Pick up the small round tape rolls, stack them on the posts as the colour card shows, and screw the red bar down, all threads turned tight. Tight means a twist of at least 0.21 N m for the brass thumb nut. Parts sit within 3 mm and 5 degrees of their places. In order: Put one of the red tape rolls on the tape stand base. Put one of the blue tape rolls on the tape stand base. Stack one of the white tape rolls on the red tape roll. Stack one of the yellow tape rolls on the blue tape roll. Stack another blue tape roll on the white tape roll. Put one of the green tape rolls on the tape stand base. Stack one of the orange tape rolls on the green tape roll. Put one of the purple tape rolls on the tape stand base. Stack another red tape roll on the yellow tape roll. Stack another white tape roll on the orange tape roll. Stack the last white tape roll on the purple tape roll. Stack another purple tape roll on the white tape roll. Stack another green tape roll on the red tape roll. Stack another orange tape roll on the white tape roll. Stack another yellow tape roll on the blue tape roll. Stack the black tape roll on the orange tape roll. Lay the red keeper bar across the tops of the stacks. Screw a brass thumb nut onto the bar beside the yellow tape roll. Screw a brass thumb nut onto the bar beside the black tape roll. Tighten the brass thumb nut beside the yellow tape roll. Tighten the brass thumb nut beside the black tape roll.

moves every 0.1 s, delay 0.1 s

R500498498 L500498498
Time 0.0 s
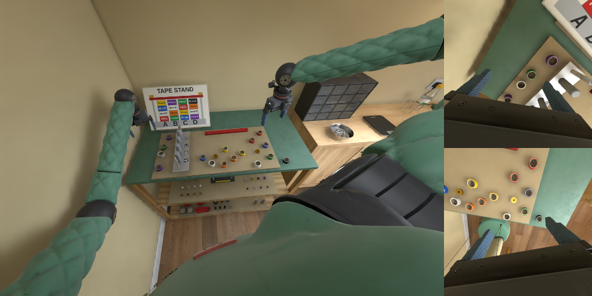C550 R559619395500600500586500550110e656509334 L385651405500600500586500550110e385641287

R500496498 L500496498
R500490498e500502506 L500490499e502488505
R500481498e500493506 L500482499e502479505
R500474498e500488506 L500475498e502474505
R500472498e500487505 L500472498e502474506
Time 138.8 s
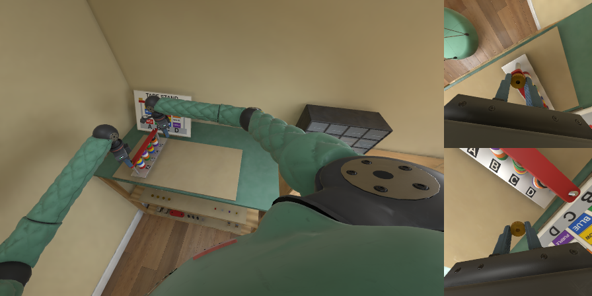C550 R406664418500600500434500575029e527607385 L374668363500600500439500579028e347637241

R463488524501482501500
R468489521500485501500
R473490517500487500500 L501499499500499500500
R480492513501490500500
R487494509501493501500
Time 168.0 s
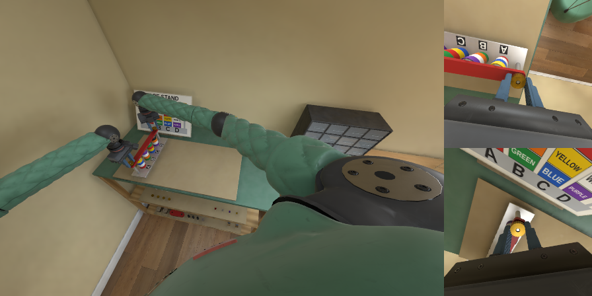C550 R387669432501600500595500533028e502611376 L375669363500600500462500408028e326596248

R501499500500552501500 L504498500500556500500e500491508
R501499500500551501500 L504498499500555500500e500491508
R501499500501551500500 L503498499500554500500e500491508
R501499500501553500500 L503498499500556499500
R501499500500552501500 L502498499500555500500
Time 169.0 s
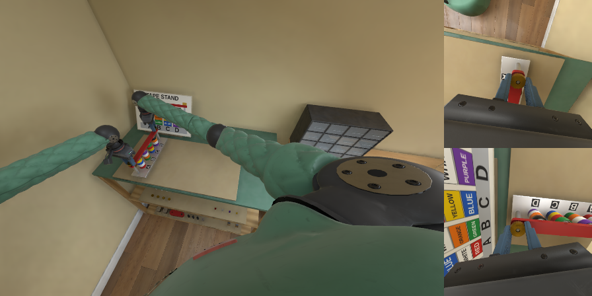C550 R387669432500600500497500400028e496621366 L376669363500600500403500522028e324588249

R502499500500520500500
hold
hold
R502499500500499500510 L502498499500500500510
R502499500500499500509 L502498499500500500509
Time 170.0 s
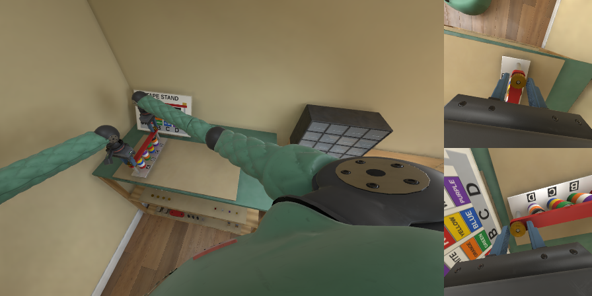C550 R387669432500600500493500400037e496621366 L376669363500600500400500509037e325589249

R501499499500450500500 L502498500500448500500
R501498499500448500500 L502499500500445500500e506513504
R502497499500449500500 L502499500500446500500
R502498499500448500500e494483508 L502498500500446500500
R502498500500448501500 L502499499500445500500
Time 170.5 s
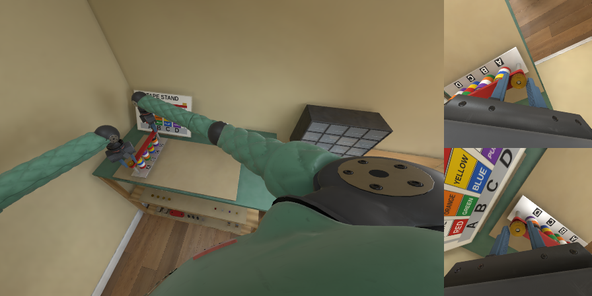C550 R386669431501600501577500436037e499617371 L376669363501600500438500422037e326595247

R502497500499449501500 L501498500500446501500
R502498499499448500500 L501499500500445500500e507513504
R501498499500448500500 L502499500500446500500
R501498499500448500500 L501499500500446500500
R502498499500448500500e490486504 L502499500500446500500
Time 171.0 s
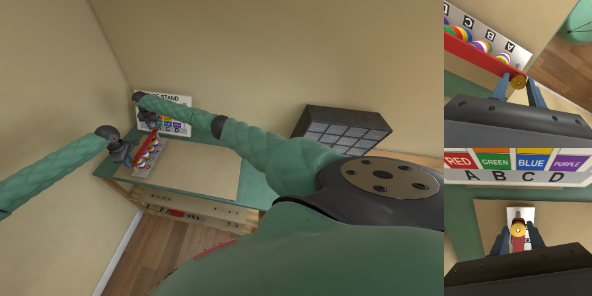C550 R386669431500600500597500525037e501612375 L376669363500600500532500405037e328602246

R502498499500448500500 L501498500500445500500
R502497500500448500500 L501498500500445500500e508515504
R502498499500448500500 L501499500500445500500
R502498500500448500500 L501498500500445500500
R501498500499449500500e487487499 L502499499500446500500
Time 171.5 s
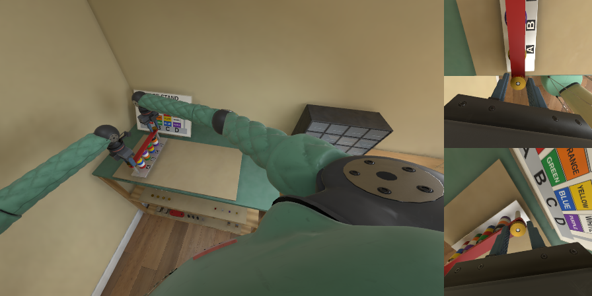C550 R387669432500600501534499594037e503607378 L376669363500600500597500477037e331610244

R501498499499448500500 L501498499500446500500
R502498499500449500500 L501499499500447500500
R502499499500448500500 L501499499500445500500e511517504
R501498500500447500500 L501499499500445500500
R501497500500448500500e487489499 L501498500500446500500
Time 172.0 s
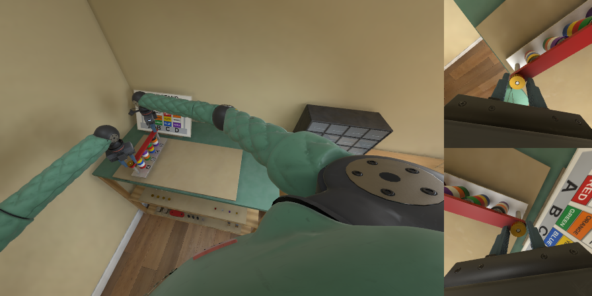C550 R387669432500600500442500582037e503602380 L375669363500600500571499570037e335619242

R502498499500449500500 L501498499500446500500
R502498500500448500500 L502498499500445500500
R501498500500448500500 L502499499500445501500e516519504
R501498499500448500500 L502499499500449501500
R502498499500449501500 L500498499500469500500
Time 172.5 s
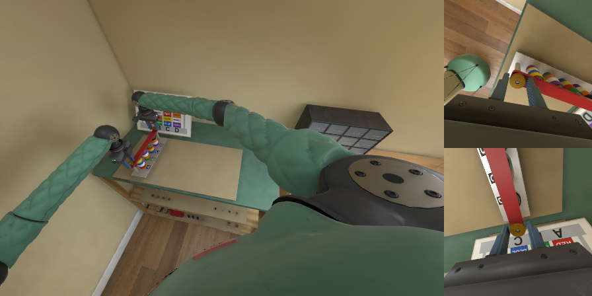C550 R386669432501600500400501501037e503598382 L375669363500600500482500598037e342629241

R502499499500447500500e487493498 L501499499500487500500
R501498500500447500500
R500497499500451500500
R502498499499469500500
hold
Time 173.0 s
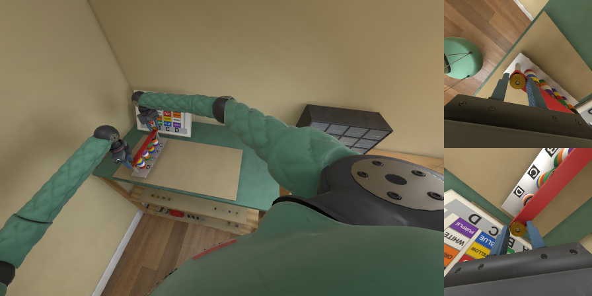C550 R386669432500600500433500426037e504595383 L375669363500600500470500596037e343630241

hold
hold
R501499499500500500480 L502498500500500500480
hold
hold
hold
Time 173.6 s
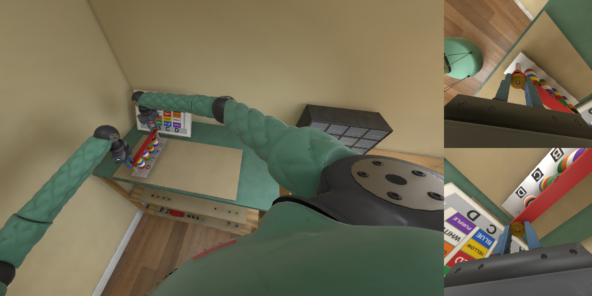C550 R386669432501600500434500425028e503595383 L375669363500600500470500596028e343630241

R502498499501511501500 L501498500500513500500
R502498499501532501500 L501498500500534500500
R502498499500547500500e486505493 L501498501500549500500e489479509
R502498499499551500500 L501498501500554500500
R502498499500552500500 L501498501500555501500
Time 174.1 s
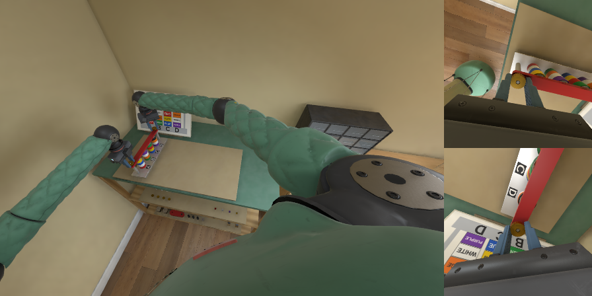C550 R386669432500600500403500475028e504597383 L375669363501600500532500595028e338623242

R502498499500552500500 L501498501501555501500
R502498499500553500500e486505492 L501498501501555500500e492481509
R502498499500552501500 L501498502500555500500
R502498499500552501500 L502498502500555500500
R502498499500552501500 L502498502501555500500
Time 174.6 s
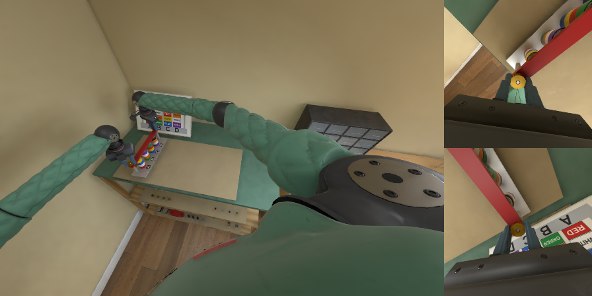C550 R387669432500600501424500564028e504601381 L376669363500600499597500523028e333613244

R501498498500553501500e485505491 L502498502501555500500e494484510
R501498498500552501500 L502498502501555500500
R501498498500552501500 L503498502501555500500
R501498499500552501500 L503498501501555500500
R501498499500553501500 L503498501501556500500
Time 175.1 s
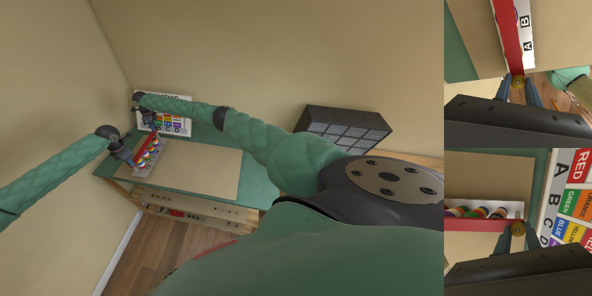C550 R387669432500600501509499600028e503605379 L376669363500600499572500430028e329605246

R501498499500553501500e484504491 L503498501501556500500e497487509
R501498499500553501500 L503498501500556500500
R501498499500552501500 L504498501500556500500
R501498499500551501500 L504498500500555499500
R501498499500551501500e483504491 L503498500500555499500e499489508
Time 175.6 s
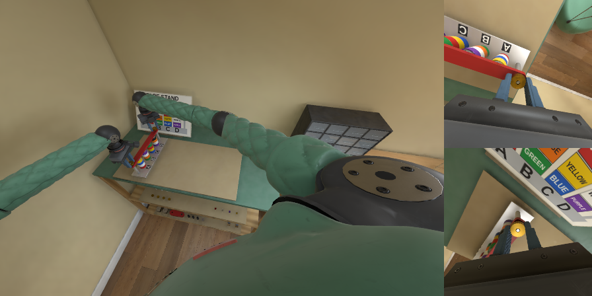C550 R387669432500600500587499549028e502610376 L376669363500600499479499402028e327598247

R501498499500552501500 L503498500500557499500
R501498499500552501500 L502498500501557500500
R501498499500553501500 L502498500501556500500
R501498499500552500500e482503490 L502498500500555500500e500489510
R501499500500553500500 L502498500500544500500
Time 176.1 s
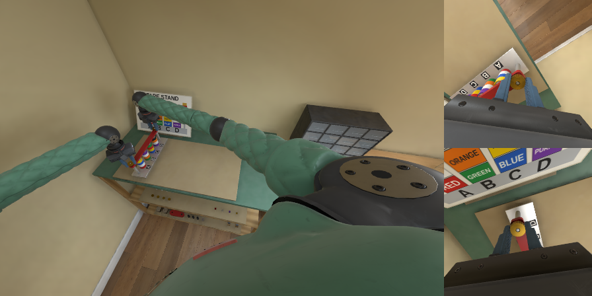C550 R387669432500600500590500457029e500615373 L376669362500600500406500466029e325591249

R501499500500553500500 L502498501500523500500
R501499499500541501500
R500499499500521500500
R501499499500506500500
hold
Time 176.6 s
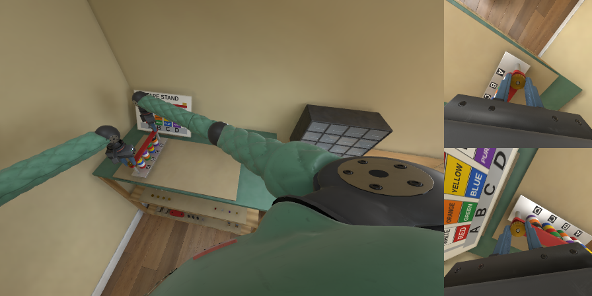C550 R387669432500600500553500415028e498618370 L375669363500600500401500485028e325590249

hold
R501499499500514500500e488494497
R501499499500526500500
R502499500500520500500
hold
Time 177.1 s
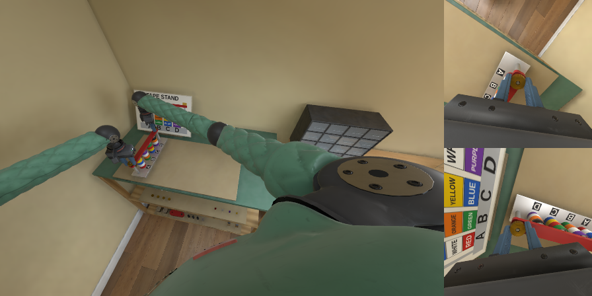C550 R386669432500600500531500405029e498619369 L376669363500600500401500485028e325590249

hold
hold
R502498499501500500518 L502498500500500500518
hold
hold
hold
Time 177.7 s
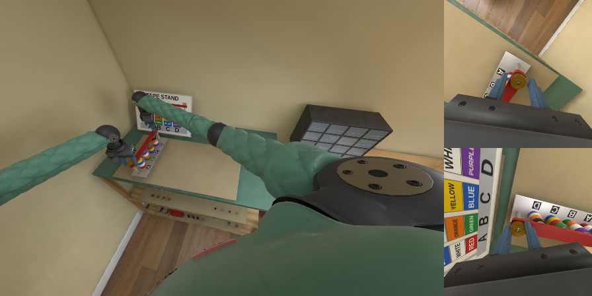C550 R387669432500600500530500405040e498619369 L376669363500600499401500485046e325590249

R501498499
hold
R501491499 L501491499
R501478499 L501478499
R504465495 L504466495
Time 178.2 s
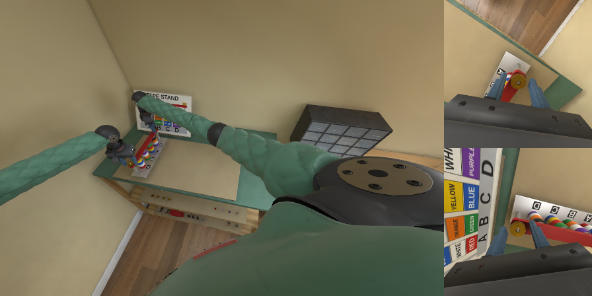C550 R387667432501600501530500404047e498618369 L376667362500600500401500485046e324588249

R509459487 L509460487
R515465476e511501504 L516465477
R520477466e517510501 L521476467
R522488465499500500500e518515497 L522487464
R519492468e513514495 L519492468
